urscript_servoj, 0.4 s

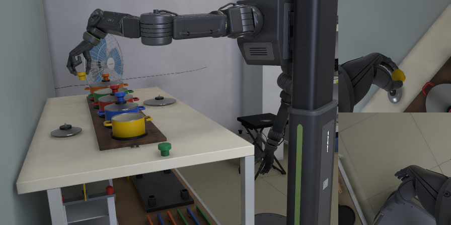R joints 7 23 -59 25 134 -12 26, 276 -276 442, 27 72 -64, 10 -68 -73, 81, tips 13 -10 103, 18 89 104, 3 90 105, -11 90 102, -24 88 86. L joints 81 78 -73 87 57 -77 57, 529 554 1043, 0 0 -100, -68 -73 0, 28, tips 12 -19 104, 19 -60 105, 5 -60 105, -9 -36 47, -19 -35 43. Torso joints 728. Base. Camera -590 1228 1177, 69 -69 -24, -72 -70 -6
servoj([0.1256, 0.3961, -1.0305, 0.4328, 2.3387, -0.2008, 0.4499]) # right
rq_move(0) # right
set_thumb([0.013, -0.010, 0.103]) # right
set_index([0.018, 0.089, 0.104]) # right
set_middle([0.003, 0.090, 0.105]) # right
set_ring([-0.011, 0.090, 0.102]) # right
set_little([-0.024, 0.088, 0.086]) # right
servoj([1.4174, 1.3586, -1.2825, 1.5105, 0.9989, -1.3372, 0.9895]) # left
rq_move(167) # left
set_thumb([0.012, -0.019, 0.104]) # left
set_index([0.019, -0.060, 0.105]) # left
set_middle([0.005, -0.060, 0.105]) # left
set_ring([-0.009, -0.036, 0.047]) # left
set_little([-0.019, -0.035, 0.043]) # left
set_torso([0.728])
set_base([0.000, 0.000, 0.0000])

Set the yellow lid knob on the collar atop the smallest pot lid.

servoj([0.1254, 0.3958, -1.0296, 0.4325, 2.3388, -0.2011, 0.4488]) # right
servoj([1.4261, 1.3593, -1.2781, 1.5028, 0.9811, -1.3720, 1.0246]) # left
rq_move(214) # left
set_thumb([0.014, -0.040, 0.098]) # left
set_index([0.019, -0.047, 0.102]) # left
set_middle([0.005, -0.050, 0.102]) # left
set_little([-0.018, -0.035, 0.043]) # left
set_base([0.000, 0.000, -0.0002])
